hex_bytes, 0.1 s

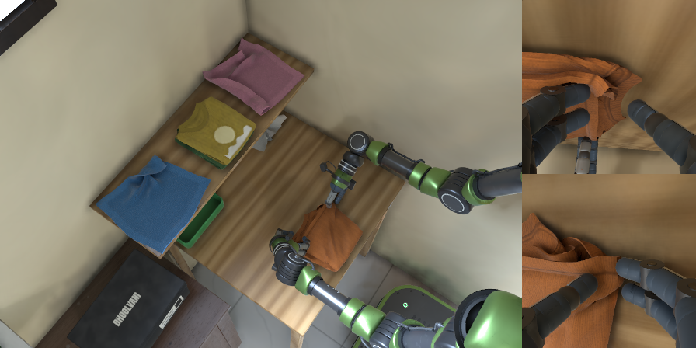R 174 1665 707, -20 94 -28, 55 34 76, 17, tips 0 -18 145, 12 14 147, -12 17 146. L 49 1662 577, 36 79 50, -81 0 58, 30, tips 0 24 146, 12 -23 147, -12 -23 147. Base. Camera 2493, -4 90 44, 100 4 0

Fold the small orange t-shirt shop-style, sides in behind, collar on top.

80280B7C47658057FEE09800800800800800800800800800800800800800800800C29800800800800800800800800800800800800
